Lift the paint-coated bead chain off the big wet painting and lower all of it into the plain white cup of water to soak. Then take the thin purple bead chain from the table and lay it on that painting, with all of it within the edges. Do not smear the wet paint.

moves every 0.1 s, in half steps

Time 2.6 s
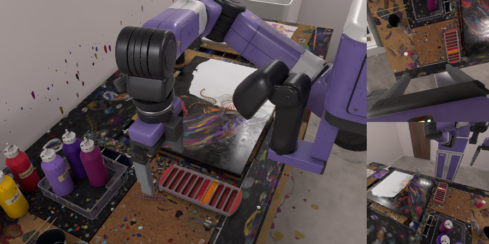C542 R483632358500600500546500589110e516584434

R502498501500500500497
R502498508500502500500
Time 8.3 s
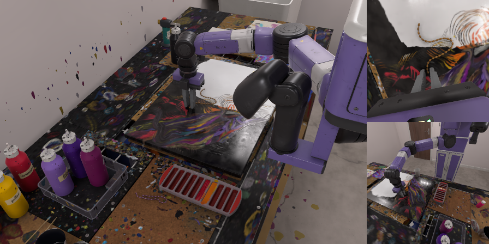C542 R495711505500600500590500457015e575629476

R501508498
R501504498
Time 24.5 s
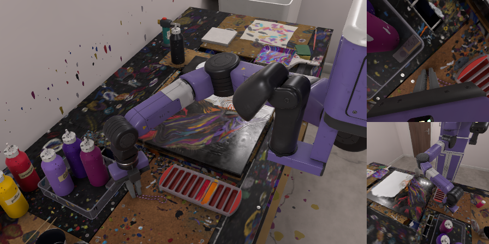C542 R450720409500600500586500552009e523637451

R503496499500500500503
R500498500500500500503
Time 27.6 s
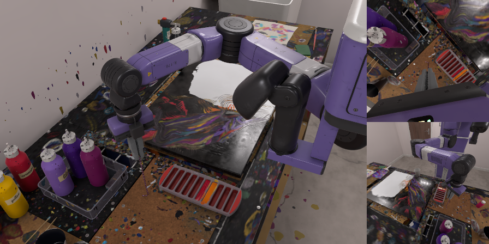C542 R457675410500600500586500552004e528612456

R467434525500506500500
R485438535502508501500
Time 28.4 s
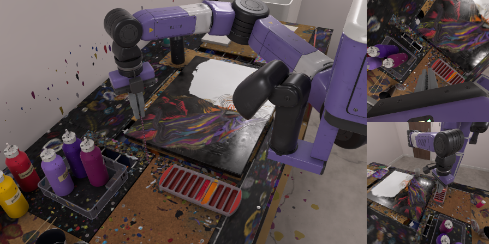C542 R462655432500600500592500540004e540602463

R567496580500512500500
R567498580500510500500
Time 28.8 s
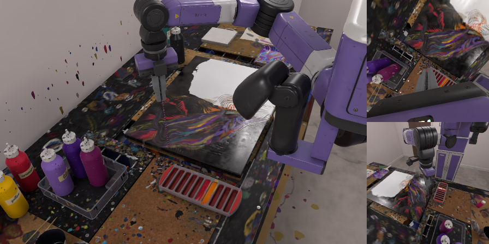C542 R476655450499600499595501532004e558602471

R552496562501510498500e564482513
R543496550500510500500
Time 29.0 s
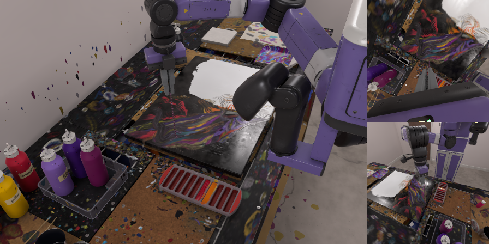C542 R482655457500600500596500528004e565600472

R536498541500510500500
R526498531501508498500
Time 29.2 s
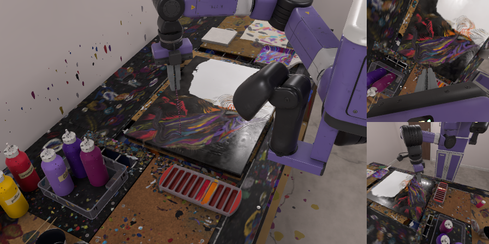C542 R486655462500600499597501525004e570600474

R520498521501506498500
R510498510
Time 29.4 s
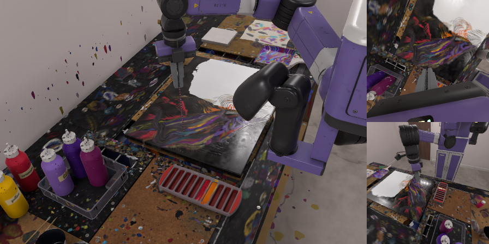C542 R488655464500600500598500522004e572600474

hold
hold
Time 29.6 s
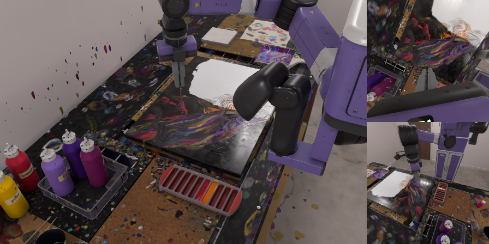C542 R489655465500600500598500522004e572600474

hold
hold
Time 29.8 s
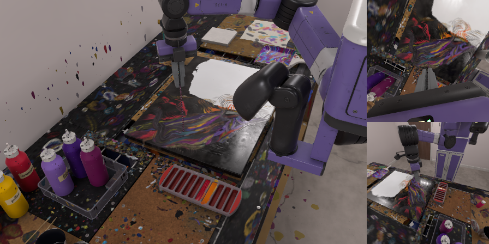C542 R489655465500600500598500522004e572600474

hold
R500498496
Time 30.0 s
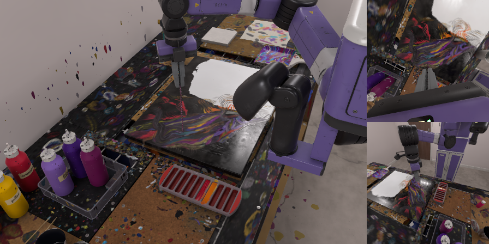C542 R489655465500600500598500522004e572600474

hold
hold
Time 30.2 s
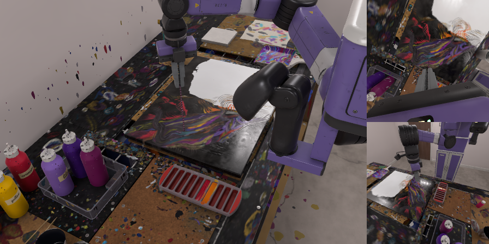C542 R489655464500600500598500522004e572600474

hold
hold
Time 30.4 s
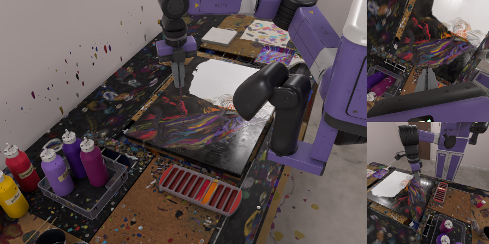C542 R489655464500600500598500522004e572600474

hold
hold
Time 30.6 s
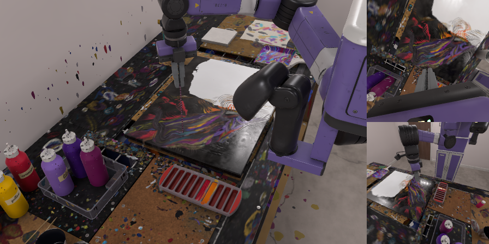C542 R489655464500600500598500522004e572600474

hold
hold
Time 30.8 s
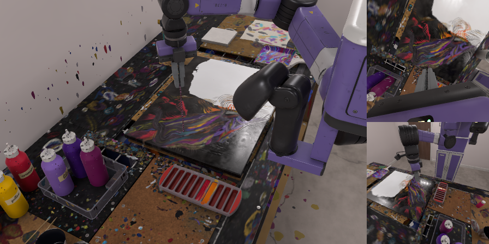C542 R489655464500600500598500522004e572600474

hold
hold
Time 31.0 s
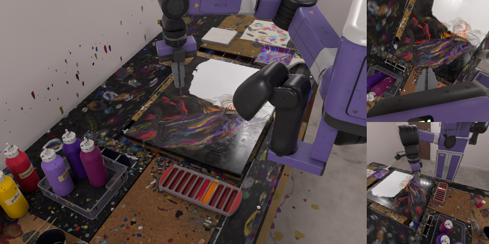C542 R489655464500600500598500522004e572600474

hold
R498510503
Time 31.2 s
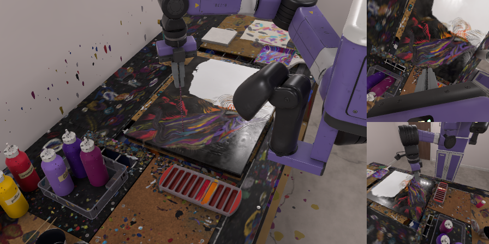C542 R489655464500600500598500522004e572600474

R497524510
R497538517
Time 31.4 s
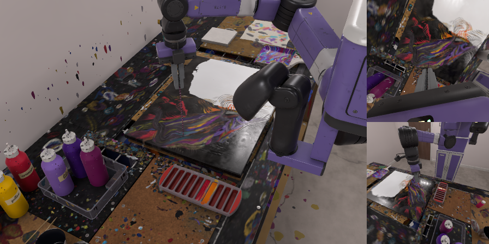C542 R488658465500600500598500522004e572602474

R495550525
R493556533
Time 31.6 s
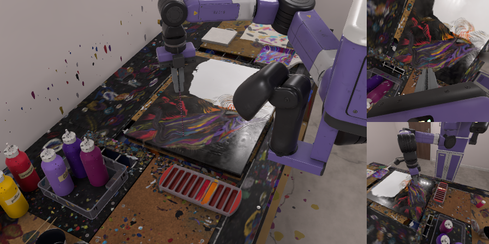C542 R488664468500600500598500522004e572605475

R493556537
R491554543
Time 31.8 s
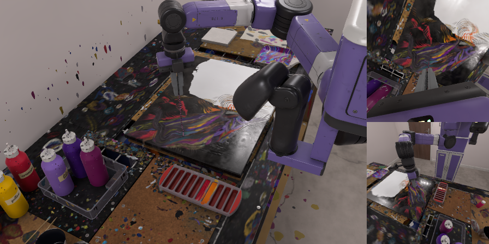C542 R487670473501600500598500522004e571609475

R488556549
R488556549
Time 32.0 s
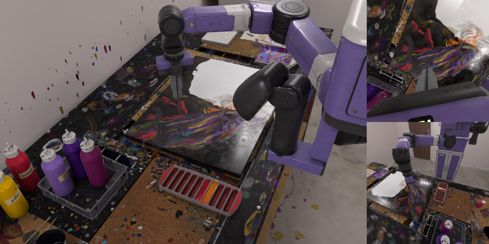C542 R486677478501600499598500522004e570612476

R489554547
R489554547
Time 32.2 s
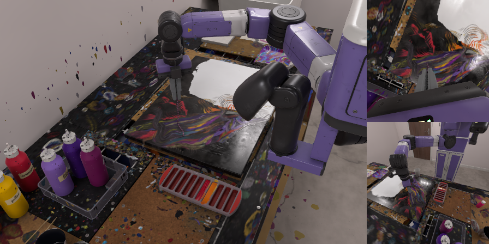C542 R484683483501600499598500522004e569616476

R489554547
R489554547
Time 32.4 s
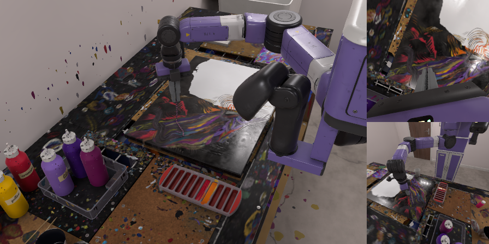C542 R483690489501600499598500522004e567620475

R491556543
R491556543
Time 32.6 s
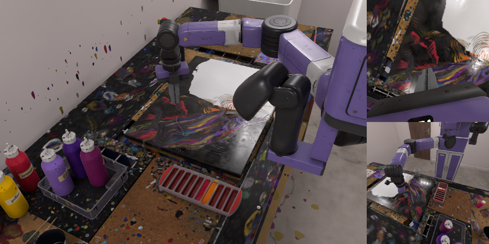C542 R482696494501600499598500522004e565623475

R491554541
R490548538
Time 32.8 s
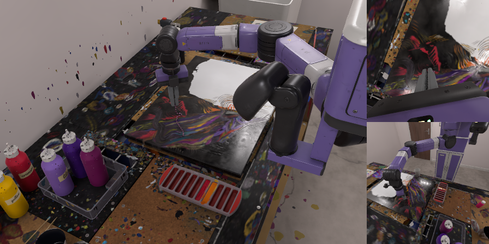C542 R481703499501600499598500522004e562627474

R492544534
R495534525
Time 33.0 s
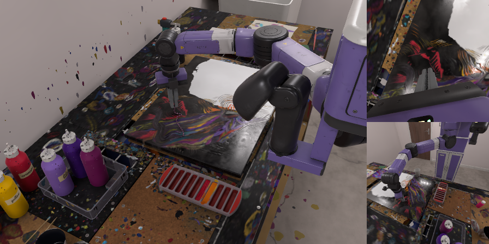C542 R480708503501600499598500522004e559630473

R497522517
R498508508
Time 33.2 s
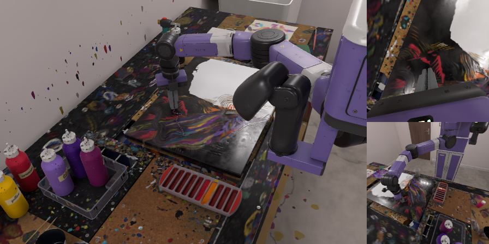C542 R480711505500600499598500522004e557631472

hold
hold
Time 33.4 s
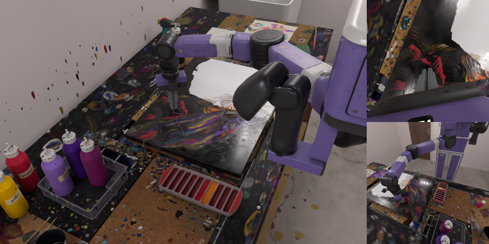C542 R479711505500600500598500522004e557631472

hold
hold
R500498500500500500511
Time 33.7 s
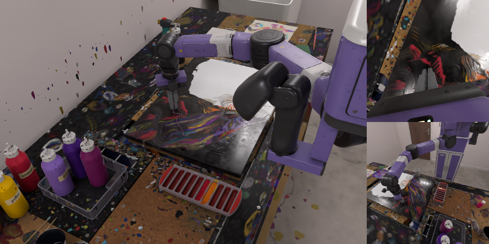C542 R479711505500600500598500522004e557631472

hold
hold
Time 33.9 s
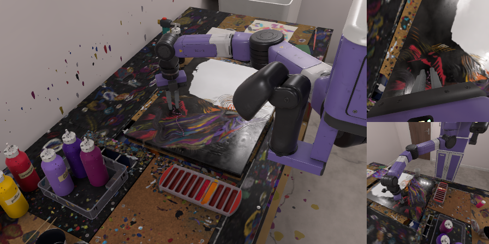C542 R479711505500600500598500522015e557632472

hold
R501486498
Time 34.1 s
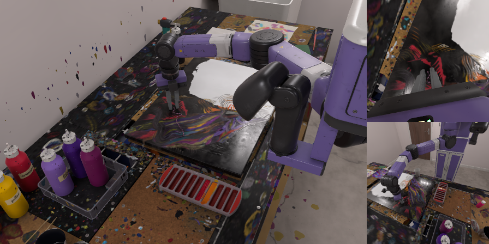C542 R479711505500600500598500522015e557632472

R501470498
R501446498502500501515
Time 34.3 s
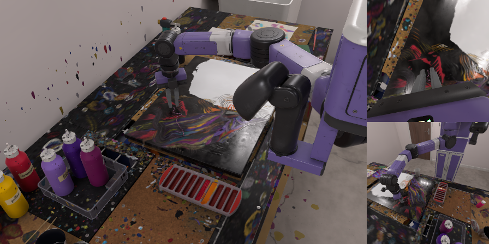C542 R479707505500600500598500522015e557630472

R501418498
R503400499500500500523
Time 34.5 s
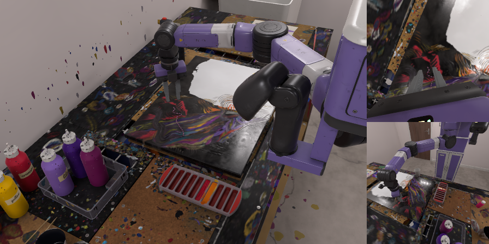C542 R479698505500600501598500522041e558625473

R501394498
R499406497
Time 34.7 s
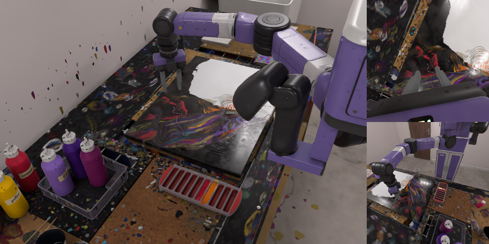C542 R479686505500600500598500522045e559619473

R501428498
R501454498
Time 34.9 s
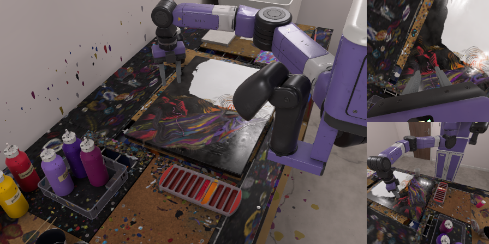C542 R479680505500600500598500522045e559615473

hold
R501494498
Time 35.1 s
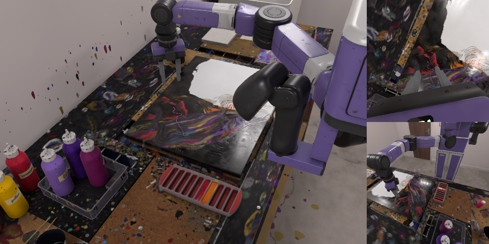C542 R479679505500600500598500522045e558614473

hold
hold
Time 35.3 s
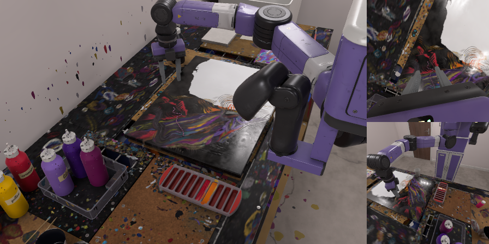C542 R479679505500600500598500522045e558614473

hold
hold
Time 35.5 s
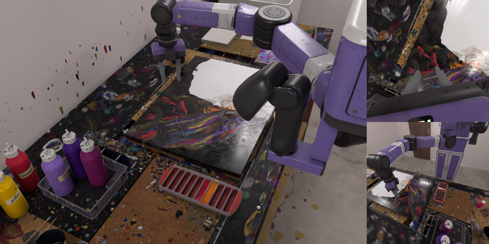C542 R479679505500600500598500522045e558614473

hold
hold
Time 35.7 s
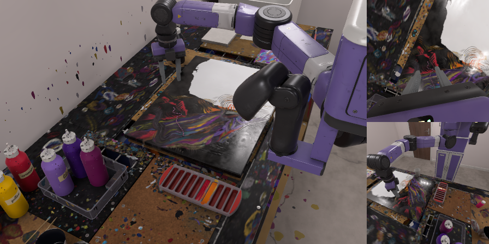C542 R479679505500600500598500522045e558614473

done
